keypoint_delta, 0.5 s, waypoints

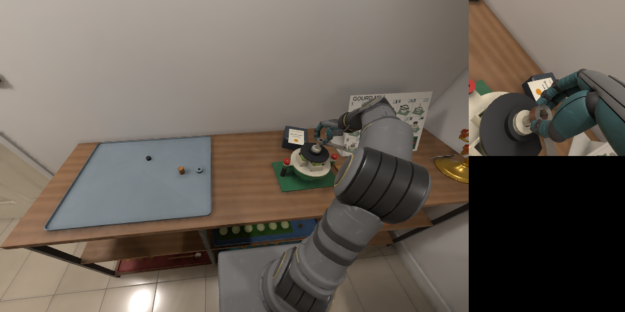R 331 442 494, -4 100 0, -24 -1 97, 17, tips 11 24 104, 20 53 104, 6 55 105. Base. Head -6 47. Camera 662, 0 73 68, 100 0 0

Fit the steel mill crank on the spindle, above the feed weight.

R497501502498499515509499487t503520493i498493498m499488495 E499500
